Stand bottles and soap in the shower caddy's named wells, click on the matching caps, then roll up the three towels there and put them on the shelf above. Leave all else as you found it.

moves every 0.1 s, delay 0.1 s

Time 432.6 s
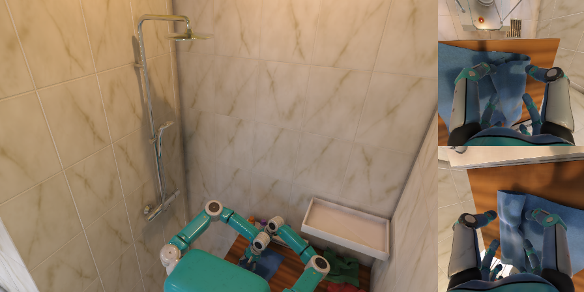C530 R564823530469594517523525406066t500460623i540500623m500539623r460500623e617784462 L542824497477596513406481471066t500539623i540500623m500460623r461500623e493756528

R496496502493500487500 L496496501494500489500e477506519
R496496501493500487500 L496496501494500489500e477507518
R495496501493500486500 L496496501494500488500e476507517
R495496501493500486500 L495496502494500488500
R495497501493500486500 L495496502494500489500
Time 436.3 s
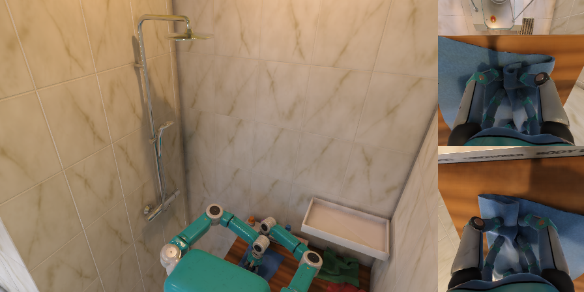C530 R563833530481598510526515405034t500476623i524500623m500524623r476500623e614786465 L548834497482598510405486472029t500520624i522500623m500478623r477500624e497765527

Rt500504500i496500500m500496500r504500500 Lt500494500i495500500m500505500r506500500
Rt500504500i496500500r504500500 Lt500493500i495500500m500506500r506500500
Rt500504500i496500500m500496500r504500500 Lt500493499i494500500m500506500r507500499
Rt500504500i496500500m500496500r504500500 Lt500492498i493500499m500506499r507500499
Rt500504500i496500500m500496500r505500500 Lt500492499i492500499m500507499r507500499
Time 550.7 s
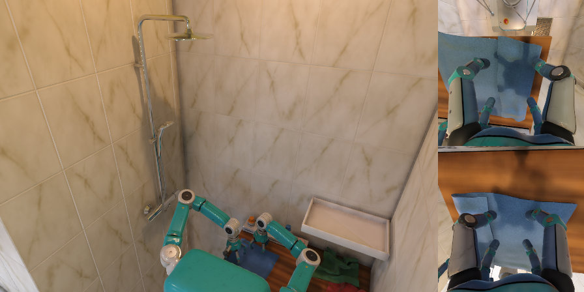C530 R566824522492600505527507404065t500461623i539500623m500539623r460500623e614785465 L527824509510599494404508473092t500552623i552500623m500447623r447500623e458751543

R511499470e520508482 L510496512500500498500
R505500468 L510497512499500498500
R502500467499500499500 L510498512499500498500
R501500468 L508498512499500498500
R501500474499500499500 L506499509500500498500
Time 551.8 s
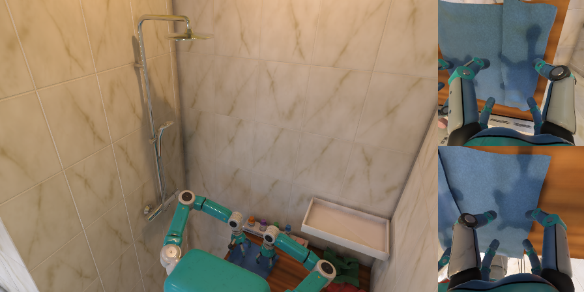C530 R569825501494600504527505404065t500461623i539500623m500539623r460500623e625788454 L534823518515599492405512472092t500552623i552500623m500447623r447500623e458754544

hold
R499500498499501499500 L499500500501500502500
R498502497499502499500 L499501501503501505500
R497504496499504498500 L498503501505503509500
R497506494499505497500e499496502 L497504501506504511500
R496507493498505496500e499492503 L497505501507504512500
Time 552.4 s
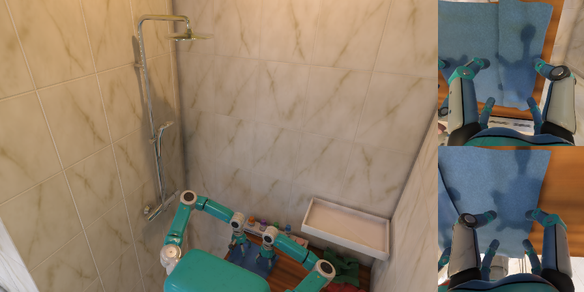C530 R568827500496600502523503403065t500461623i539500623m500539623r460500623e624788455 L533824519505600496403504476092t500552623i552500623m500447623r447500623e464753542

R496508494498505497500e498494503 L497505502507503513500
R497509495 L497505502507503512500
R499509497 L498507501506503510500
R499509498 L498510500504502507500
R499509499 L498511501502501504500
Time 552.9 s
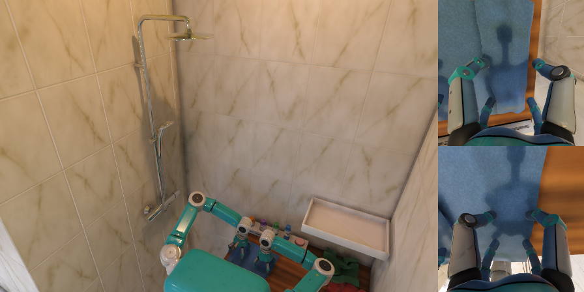C530 R567832497500600500518500402065t500461623i539500623m500539623r460500623e624788455 L531828520485598508403487481092t500552623i552500623m500447623r447500623e475753538

R499507499 L498510500501500502500
R499504499 L499506499501500501500
R500502499 L500502499
hold
Rm500501500
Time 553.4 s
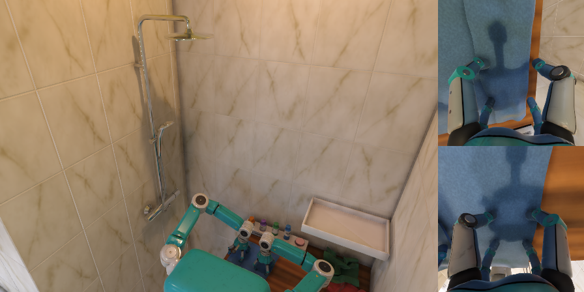C530 R567835497500600500518500402065t500461623i540500623m500539623r460500623e624790455 L530832521482598510403484481092t500552623i552500623m500447623r447500623e477754538

hold
L500499499
R501501499
R504501497 L501499499
R508501496500499500500 L502499499500499500500
R511501495i501500500 L502499499
R513501495500499500500 L502499499501498500500
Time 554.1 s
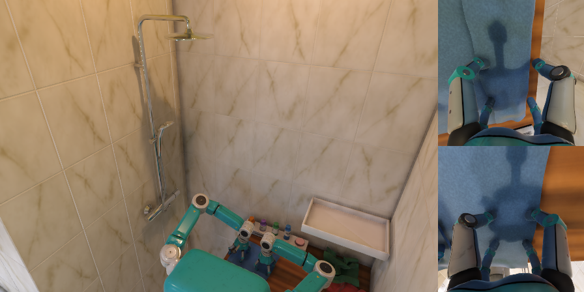C530 R570835496500600500519500402065t500460623i538500623m500539623r460500623e626789452 L531832520482598510403484480091t500552623i553500623m500447623r447500623e477755538

R513501494 L502499498m500499500
R513501494500499500500i503500501m500502501r501500500 L503498498
R513501494500498500500 L503498499500499500500
R513501495 L502499499500498500500
R513501495500499500500i504500501r502500500 L502499499
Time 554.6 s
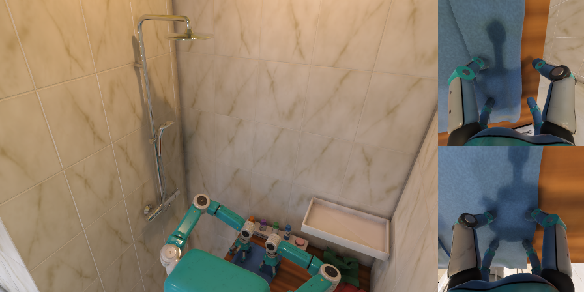C530 R576835494500600500522500402065t500460623i538500623m500539623r460500623e630789447 L533832520482598510404484477092t500552623i553500623m500447623r447500623e479755537

R513501494500499499500m500503501 L502499499500499500500
R513501494500498499500 L502499498501499500500m500501500
R513501494 L502499498501498500500
R512502494500499500500i504500500 L502498499
R510502495500499500500m500503500 L502499499500499500500
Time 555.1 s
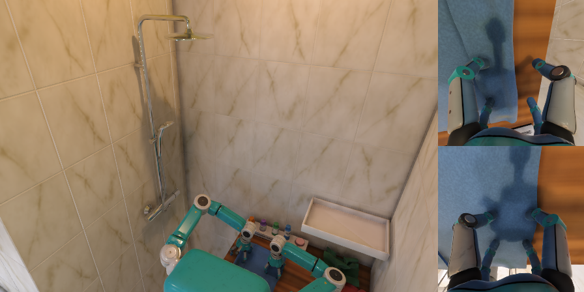C530 R582835491501600500524500403065t500461623i539500623m500539623r460500623e633788442 L534832519481598510404485475092t500552623i553500623m500447623r447500623e480755537

R508501496
L501499499
hold
hold
L498499501500499500500
L497499502
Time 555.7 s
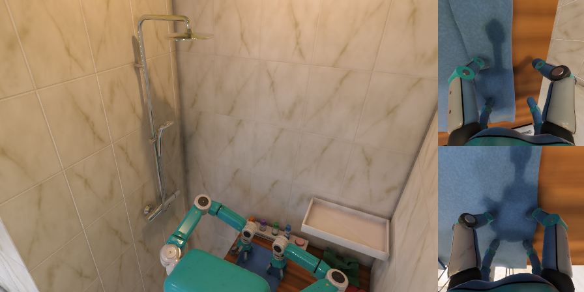C530 R584835491500600500525500403066t500461623i540500623m500540623r460500623e634788440 L534832519482598510405485474092t500552623i553500623m500447623r447500623e480755537

R502501499 L494499504
L492499505
R502501499500499500500 L491499505501499500500
L491499505
Rm500502501 L491499505e492496502
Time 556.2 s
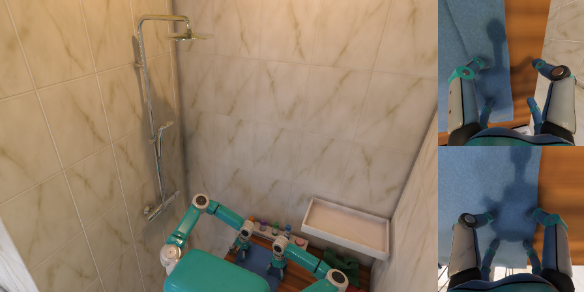C530 R584835491500600500526500403066t500461623i540500623m500540623r460500623e634788440 L531832522482598510405485473092t500552623i553500623m500447623r447500623e476754539

L491499505
L492499505500499500500
R502501499r500500499 L491499505
Ri502500501 L493499503
L495499502
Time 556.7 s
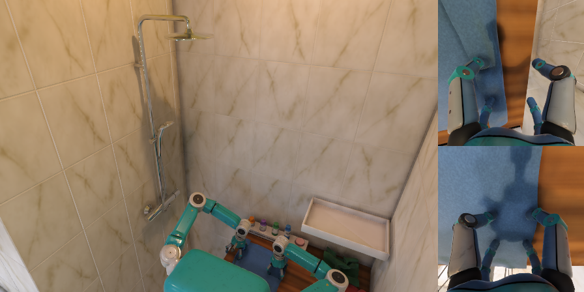C530 R584835491500600500526500403066t500461623i540500623m500540623r460500623e634788440 L526832525482598510405485472092t500552623i553500623m500447623r447500623e472753540

L498499501i500500499
hold
Rr500500501
hold
hold
Li500500501
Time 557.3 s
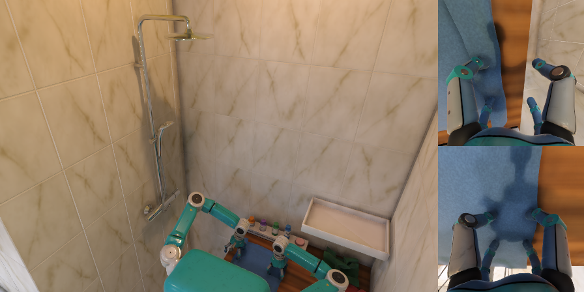C530 R584835491500600500526500403066t500461623i540500623m500540623r460500623e634788440 L525832525481598510405485472092t500552623i554500623m500447623r447500623e471753540

hold
Ri503500500
L500499499500501500500i499500500
L500499499500503500500
L501499499499505501500
L501499499499506501500
L501499499499506501500
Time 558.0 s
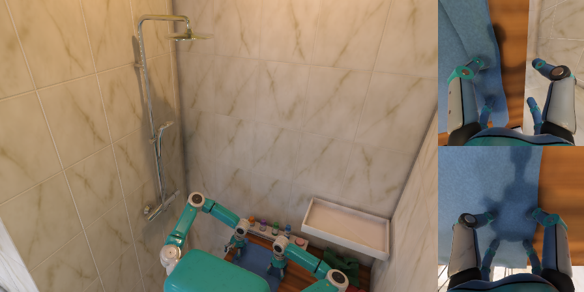C530 R584835491500600500526500403066t500461623i540500623m500540623r460500623e634788440 L526832525481598510404484479092t500552623i553500623m500447623r447500623e471754540

L501499499499504500500
hold
L500499499
hold
hold
R500494499t500504500i497500500m500497500r504500500 L502498498500501500500t500496500i495500500m500505500r504500500
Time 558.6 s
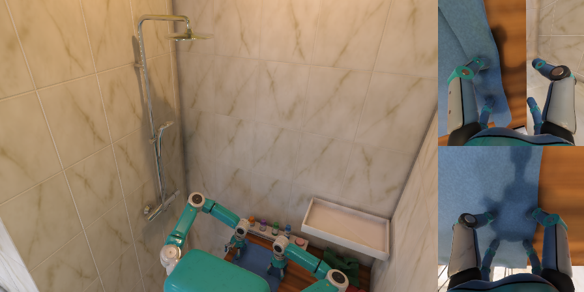C530 R584835491500600500526500403066t500461623i540500623m500540623r460500623e634788440 L526832525482598510403484482092t500552623i553500623m500447623r447500623e471754540

R499486501t500505500i495500500m500495500r505500500 L504496497499502499500t500488500i488500500m500512500r512500500
R492480510t500505500m500495500r505500500 L503491496498501497500i488500500m500512500r512500500
R484479519500499500500t500505500i495500500m500495500r505500500 L500486497498499495500t500492500i488500500m500512500r512500500
R479483527t500505500i495500500m500495500r505500500 L498486496498498494500t500494500i488500500m500512500r512500500
R477488530t500503500i495500500m500495500 L498488494497497494500t500492500i492500500m500508500r508500500
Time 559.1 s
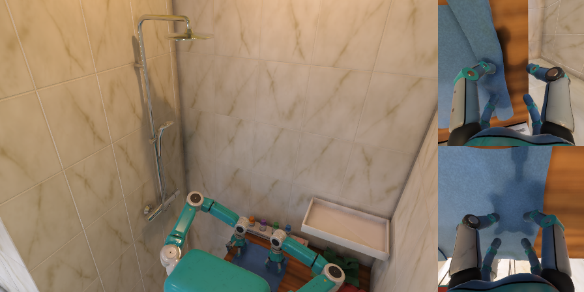C530 R579827498500600500526500404052t500468623i534500623m500534623r467500623e629784449 L527828523488599507402489482064t500540623i538500623m500462623r462500623e468752541

R476491531500499500500t500505499i492500498m500492498r508500498 L497491489497497494500t500495499i494500499m500506499r506500499
R476491532t500501500i498500500m500498500r501500500 L495493485497498495500t500497500i497500500m500503500r503500500
R476493532500499499500 L494495483497498495500t500498500i497500500m500503500r503500500e490495501
R476496532500500497500t500498501 L493497482497498495500t500493499i490500498m500510498r510500498
R475498532499500496500 L493497482497498495500t500499500i499500500m500501500r502500500
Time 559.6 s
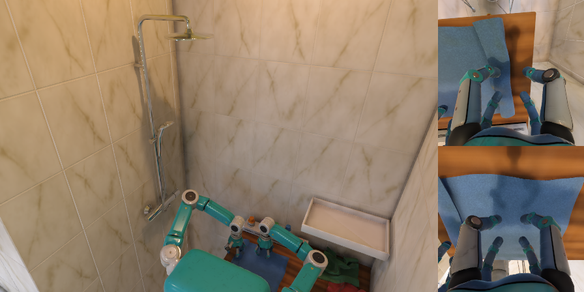C530 R566824516502600498528498404046t500470623i530500623m500530623r470500623e614781465 L525825516498600501402498478049t500532623i530500623m500470623r470500623e462750542

R475498533499500496500 L494497482497498495500t500494499i492500498m500508498r509500498
R476499533498500496500 L494497482497498495500t500500501i503500501m500497501r497500501
R475499531498500496500 L494497482497498495500m500497501
R471500528499500496500 L493497482497498495500
R469500524499500496500 L493497483497498495500
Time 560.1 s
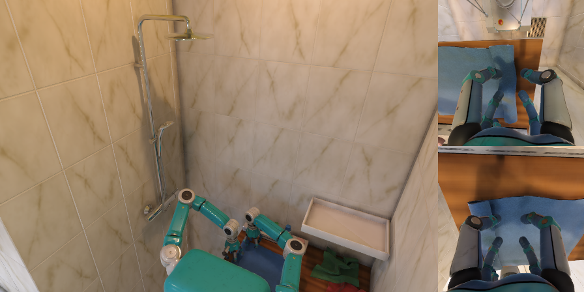C530 R553824534509599494527492404047t500469624i530500623m500530623r470500623e590777478 L522824506507600496404506474046t500530623i529500623m500471623r471500623e458750543

R474500517500500497500 L495498486498498496500
R482499511500500498500 L496498490498499497500
R492499505
R497499501
L500499499
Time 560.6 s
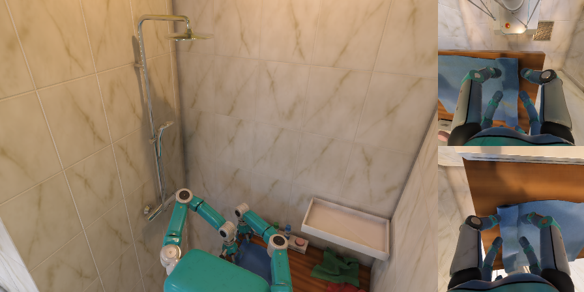C530 R545824539512599493527490404047t500469624i530500623m500530623r470500623e576775482 L520824502512599493404509472047t500530623i530500623m500470623r470500623e455750543

hold
R499499499t500501500m500499500r501500500 Lt500497500i498500500m500502500r502500500
R498501500t500505498i494500498m500493498r506500498 L499501500t500495499i495500499m500505499r506500499
R497503500t500503500i498500500m500498500r503500500 L499504499t500498500i498500500m500502500r502500500e501500500
R496507501500500499500t500505498i493500498m500493498r507500498 L499508499500500499500e501503501
R495509501t500499501i501500501m500501501r499500501 L500510499e502506502
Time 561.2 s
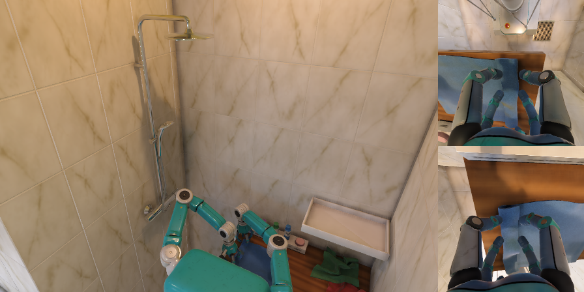C530 R544826540512599493527490404040t500473623i527500622m500526623r473500622e574776482 L520825502512599493404509473041t500527623i527500623m500473623r473500623e456750543

R495510501500500499500m500502501 L499512499e502508503
R495511501t500498501 L499512499500500499500e502508502
R497512501 L500512499e502507502
R499511500 L500511498
R500508499 L501509498
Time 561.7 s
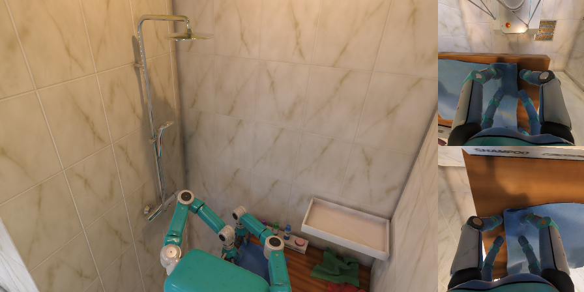C530 R542832541514599493527489404042t500472623i528500623m500527623r472500623e571780482 L520832502513599493404511472042t500528623i528500623m500472623r472500623e457754544

R500505499 L501505499
R499502499 L500502500
hold
hold
R500499499
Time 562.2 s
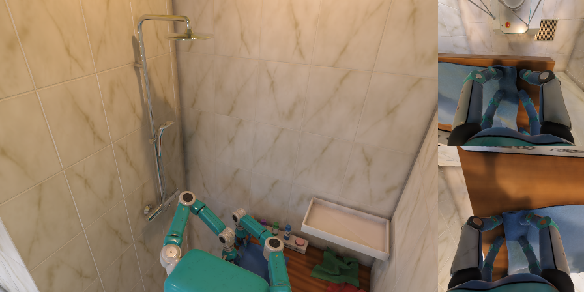C530 R542835541514599493527489404042t500472623i528500623m500527623r472500623e571780482 L520835502513599493404511472042t500528623i528500623m500472623r472500623e458756544

Rt500505500i496500500m500496500r504500500 Lt500495500i497500500m500504500r504500500
Ri495500500m500495500r505500500 Li496500500r505500500
Rt500505500i495500500m500495500r505500500 Lt500494500m500505500r505500500
Rt500505500i495500500m500494500r505500500 Lt500494500i496500500m500505500r505500500
Rt500505500i495500500m500494500r505500500 Lt500494500i496500500m500505500r505500500
Rt500505500i495500500m500494500r505500500 Lt500494500i496500500m500505500r505500500
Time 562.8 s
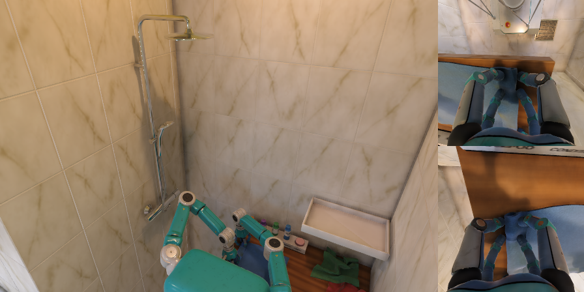C530 R542835540514599493527489404030t500479623i523500623m500523624r478500623e571780482 L520835502513599493404511472029t500520623i524500623m500477623r478500623e458756544

Rt500506500i494500500m500493500r505500500 Lt500494500i495500500m500505500r505500500
Rt500506500i494500500m500493499r506500500 Lt500494500i495500500m500506500r506500500
Rt500506500i493500500m500492499r506500500 Lt500494500i495500500m500506500r506500500
Rt500506499i492500499m500496498r507500499 Lt500494500i495500500m500507500r506500500
Rt500506499i492500499r508500499 Lt500494499i494500499m500507499r507500499
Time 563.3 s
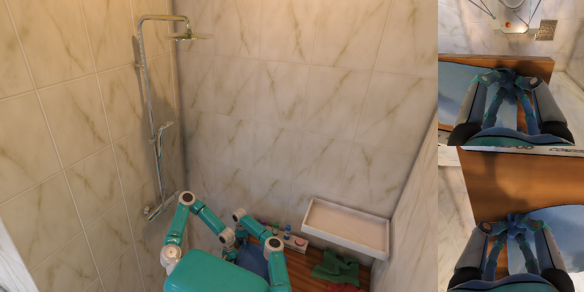C530 R542834540514599493527489404019t500487624i518500625m500520625r483500625e571780482 L520835502513599493404511472014t500510624i519500624m500482625r485500624e458756544

Rt500507499i491500498r508500498 Lt500494499i493500499m500508498r507500499
Rt500507499i497500498r508500498 Lt500494499i493500499m500509498r507500499
Rt500507499m500497499r508500499 Lt500494499i493500499m500504498r508500499
Rt500502499i499500499 Lt500493499i497500498r509500498
Rr507500499 Lt500496498i494500497m500507497r506500497
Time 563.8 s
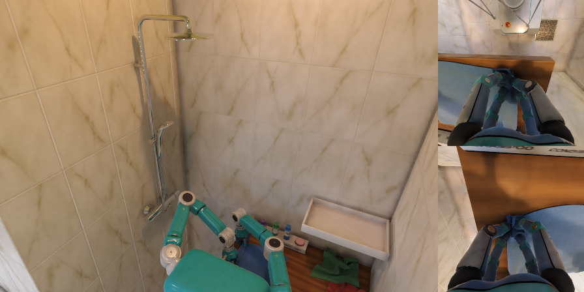C530 R542834540514599493527489404015t500491625i516500624m500519624r490500624e571780482 L520835502514599493405511472009t500507625i517500625m500485625r488500626e458756544

Rr509500501 Lt500492495i487500494m500514494r513500493
Rr509500500 Lt500488492i481500491m500520490r518500489
Rt500503499i497500499m500497499r510500499 Lt500486491i478500489m500523488r521500487
Rt500507496i490500496m500491496r512500491
Rt500512494i484500492m500485493r518500486
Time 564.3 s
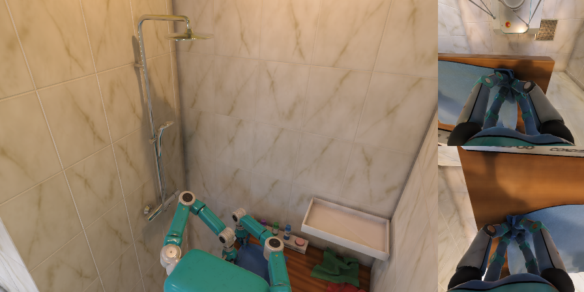C530 R542834540514599493527489404014t500491624i516500624m500518624r494500627e571780482 L520835502514599493405511472004t500505624i515500624m500487624r490500624e458756544

Rt500513492i481500489m500481490r521500483
Ri482500490m500483491r520500485
R500500499r519500487
hold
L500500500
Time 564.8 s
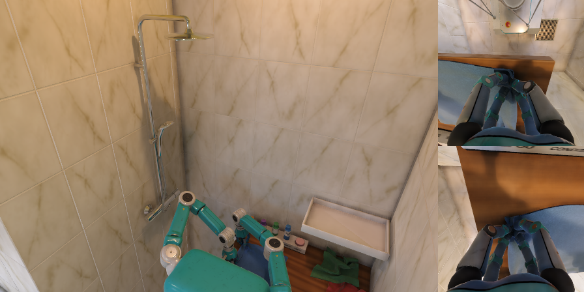C530 R542834540514599493527489404009t500493623i514500623m500516622r495500625e572780482 L520835502514599493405511472004t500505624i515500624m500487624r490500624e458756544

hold
R499499499
hold
Re499506500
hold
R500500499 L500500500
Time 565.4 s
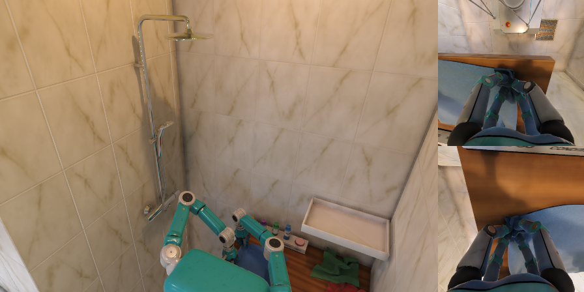C530 R542834540514599493527489404009t500493623i514500623m500516622r495500625e571782482 L520835502514599493404511473004t500505624i515500624m500487624r491500624e458755544

hold
R500499499
Ri483500491 L500499501
hold
R499499499
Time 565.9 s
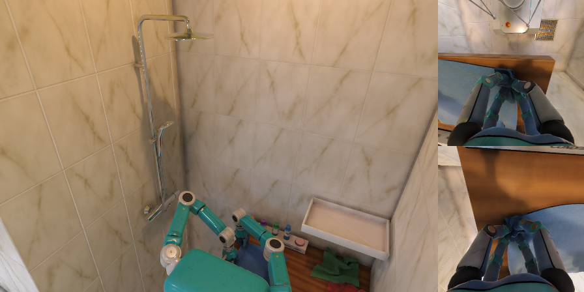C530 R542834540514599493527489404009t500493623i514500623m500516622r495500625e572782482 L520834502513599493404511473004t500505624i515500624m500487624r491500624e458755544

hold
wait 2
R501497499500500501500 L500498499501500502500
R502495498501500503500 L501495499502500504500
R503491497503500506500 L503492497503500506500
R504489496505500508500 L505490496504500508500t500487492
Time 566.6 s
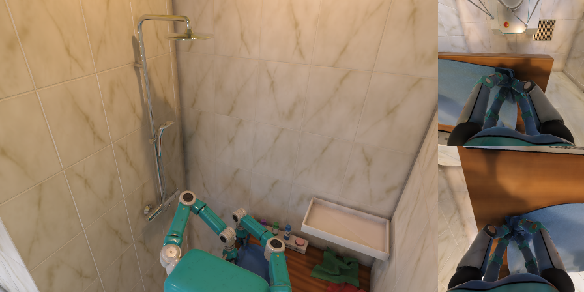C530 R542833539511599494527491404008t500493623i514500623m500515622r495500625e576782481 L521833502509599494404508473004t500505624i515500624m500487624r491500624e461754543

R507490495505500509500 L507490495505500509500
R509492495505500510500 L509492494505500509500
R510494494505500510500 L510494494505500509500
R509494494504500509500 L510495494505500508500
R507495495503500507500 L507496494504500507500
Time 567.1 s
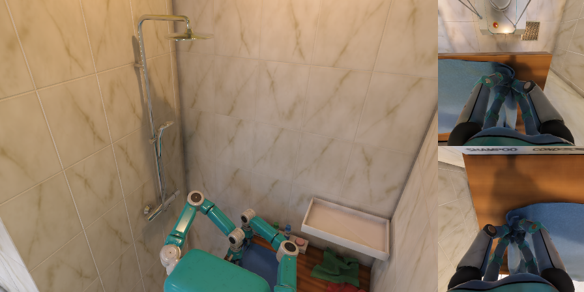C530 R546830537494600504527505404008t500493623i514500623m500515622r495500625e593785477 L525830500493600503404494473004t500505624i515500624m500487624r491500624e475750537

R505496497502500505500 L504497496503500505500
L502498498
R501498499m500485493
hold
R499498499501500500500
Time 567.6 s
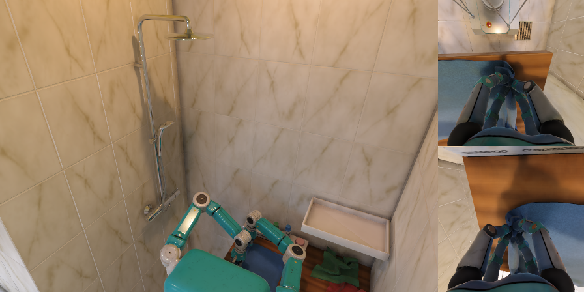C530 R548829536488599506527509404008t500493623i514500623m500515622r495500625e596786475 L527829499488599507404490472004t500505624i515500624m500487624r490500624e479749535

hold
R500499499
Rt500511494 Lm500520489r520500488
R500499499500500501500t500506496i488500494m500489495r512500491 L500499499500500501500t500493495i485500493m500515492r514500491
R501499499501500502500t500497499i496500498m500496499r499500496 L501499499501500502500t500504498i495500497m500504497r502500496
R502499498502500503500t500491500i502500500m500501501r489500498 L502499498502500503500t500511499i501500499m500497499r494500498
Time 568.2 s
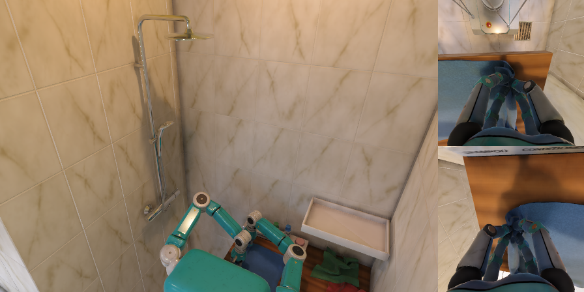C530 R548829536487599507527511404009t500492623i514500623m500515622r494500624e597786475 L527829499486599507405489472005t500506623i515500624m500487624r490500624e480749535

R502499498502500504500t500491500i503500500m500502501r488500499 L502499498503500504500t500512500i502500499m500496499r493500499
R503499498502500504500t500492501i503500501m500501501r488500500 L502500497502500504500t500511501m500496500r493500500
R502500498502500504500t500497501r493500501 L502500497502500504500t500505500i501500500r496500500
R502500498502500503500r498500500 L502499498502500503500t500501500m500499500r499500500
R501499498501500502500r501500501 L502499499502500502500t500499500i499500500m500501500r501500500
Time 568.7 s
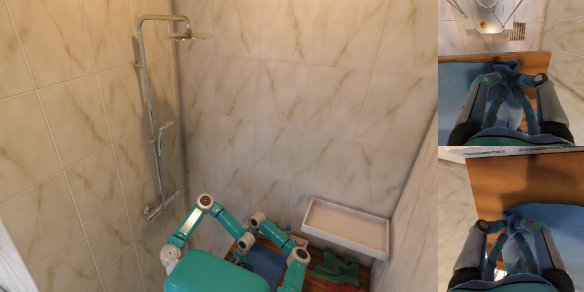C530 R550829536480597511526516405021t500483623i517500623m500517623r482500623e602789472 L528829498480597511405483472022t500518623i517500623m500483623r483500623e485749532

Rt500501500 Lt500495498i494500497m500507497r507500497
Ri499500500 Lt500491496i488500494m500513494r512500494
Rr501500500 Lt500491496i487500494m500514493r513500494
Lt500495498i492500496m500508496r508500496
Lt500497499i494500498m500506497r506500498
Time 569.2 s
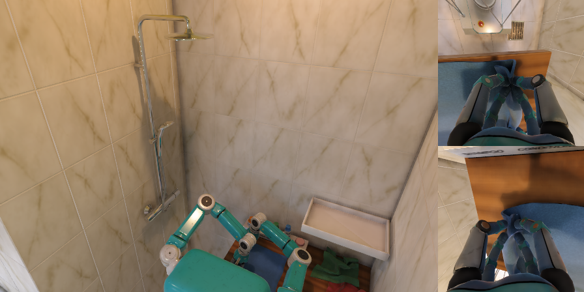C530 R550829535479597511526517405020t500484623i516500624m500517623r483500624e602789472 L528830498479597512406483472009t500512621i511500620m500489621r489500621e486749531

L499499499t500499500i498500499m500503499r503500499
R498499500499500498500 L497499500498500498500t500500501i499500500m500501500r501500500
R495500502498500495500 L495500502497500495500t500501500i500500501
R491501504496500491500 L492501504496500491500t500501501i500500501m500500501r500500501
R489503505494500488500 L489502505494500489500i501500501r499500501e470501516
R488503505493500487500 L488501505493500488500m500499501
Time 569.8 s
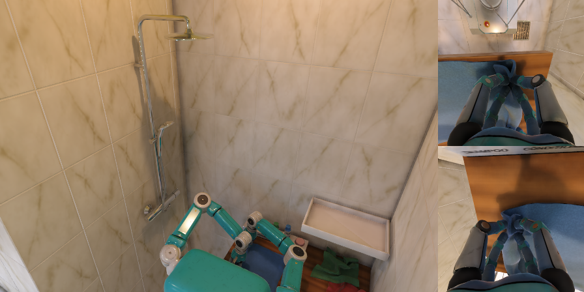C530 R547830537491599505527508404020t500484623i516500624m500517623r483500624e594785477 L525831500490599506404492472012t500514622i512500622m500488622r488500622e477750537

R489502505494500488500 L488501505493500488500
R492501504495500490500 L491501504495500490500
R494500502497500493500 L494500502496500493500
R497499500498500496500 L498499500498500496500
L499499500
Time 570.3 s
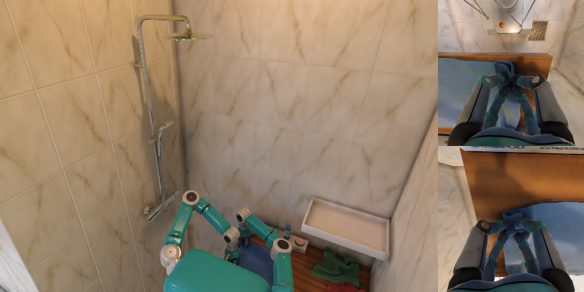C530 R543831539506600496527495404020t500484623i516500624m500517623r483500624e580781481 L522831502506600496404505473013t500514623i513500622m500488623r487500622e464752542

hold
hold
R499497500500500499500t500496500i504500500m500503500r497500500 L500497499t500501500i501500500r499500500
R499495500t500489500i512500500m500511500r489500500 L499495499499500499500t500504501i504500501m500496501r496500501
R499493500499500498500 L499493499499500497500t500509501i510500501m500489501r490500501
R499491500499500497500 L498491500498500497500t500512501i513500501m500486501r486500501
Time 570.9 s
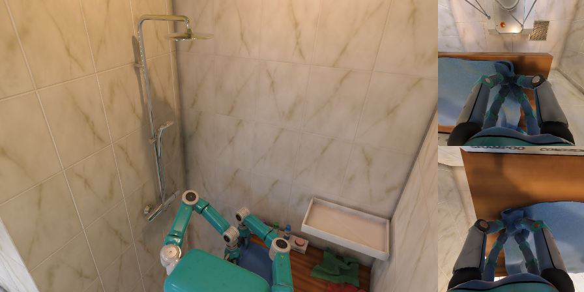C530 R543830539507600496527494404032t500477623i522500623m500522623r478500623e578780481 L522830502507600496404506472017t500516623i515500623m500486623r485500622e462752543

R499490500498500496500 L498490499498500497500t500510500i511500500m500488500
R499490500498500496500 L498490499498500496500
R499492501499500497500 L499492499
R499494500499500498500 L499494499499500498500i502500500
hold
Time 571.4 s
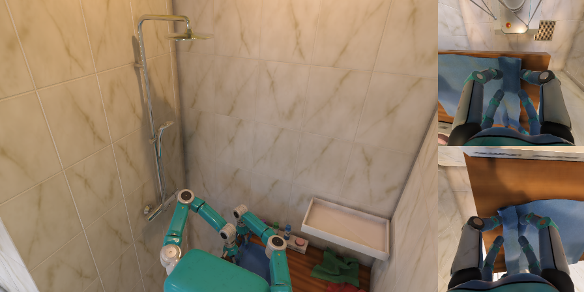C530 R543826540513599493527489404041t500473623i528500624m500528624r473500624e573777482 L521826502513599493404510472042t500528623i527500623m500473623r473500623e457751543

hold
hold
R500501500 L499500499
R500503501 L497502497
R500506503 L495505495
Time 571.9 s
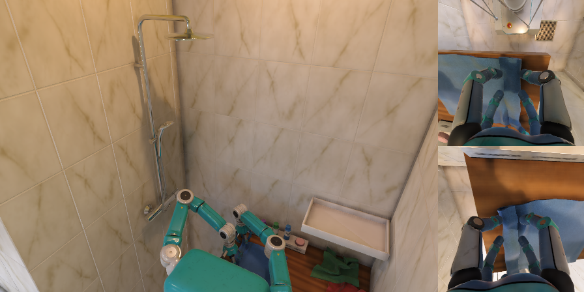C530 R543827540514599492527489404042t500473623i528500624m500528624r472500624e572777482 L521827501513599492405511472042t500528623i528500623m500472623r473500623e456751543

R500507503 L494507494
R500505502 L493509493
L494508494
R500499500 L497505496e502500500
L499501498
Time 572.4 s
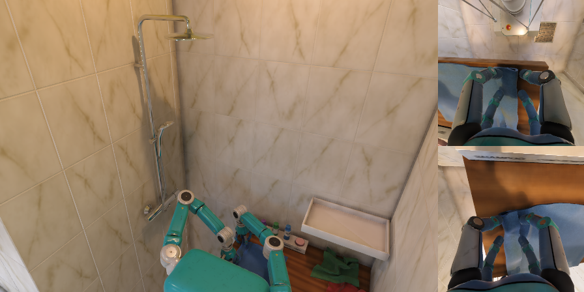C530 R543829541514599492527489404042t500473623i528500624m500528624r472500624e571778482 L518831499513599492405511472042t500528623i528500623m500472623r473500623e457753544

hold
hold
Lm500503501r503500501
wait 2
Lm500503501r503500501
Lm500503501r503500501
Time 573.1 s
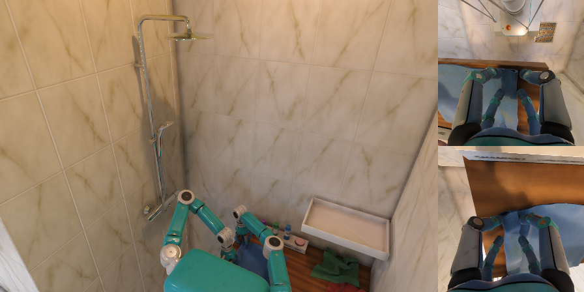C530 R543829541514599492527489404042t500473623i528500624m500528624r472500624e571778482 L518831499513599492405511472038t500528623i528500623m500476625r477500625e457753544

hold
Lm500503501r503500501
Lm500503500r504500500
Lm500504500r504500500
Lm500505499r505500499
Lm500505499r505500499
Lm500505499r505500499
Rm500497501r503500501 Lm500505499r505500499
